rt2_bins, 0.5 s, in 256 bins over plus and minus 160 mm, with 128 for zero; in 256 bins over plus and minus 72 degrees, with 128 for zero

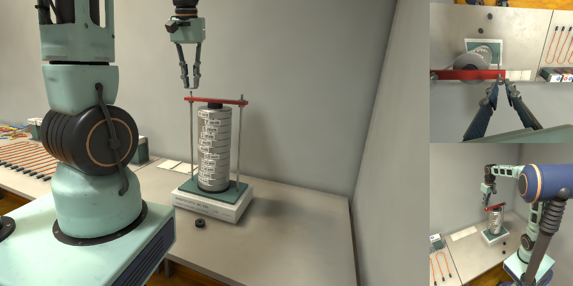R 477 35 421, 22 4 -97, -17 99 0, 19. Base. Camera -240 -299 465, 90 31 -31, 33 -94 2

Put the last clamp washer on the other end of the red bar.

0 125 127 119 128 128 128 238 128 128 128
